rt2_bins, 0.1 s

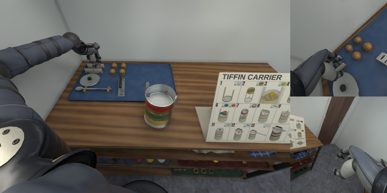R 208 -550 323, 35 -1 -94, 80 -52 30, 26, tips 15 26 124, 24 67 125, 6 67 125, -10 40 66, -21 39 59. L 540 624 93, 0 -1 -100, -93 -36 0, 18, tips 15 -31 124, 24 -63 125, 6 -63 125, -10 -40 66, -22 -39 60. Head 30 49. Camera 118 39 544, 57 33 -75, 50 -87 0

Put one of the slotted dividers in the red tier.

0 128 128 128 128 128 128 186 128 128 128 128 128 128 128 128 128 128 128 128 128 128 128 127 142 124 128 128 135 208 128 128 128 128 128 128 128 128 128 128 128 128 128 128 128 128 128
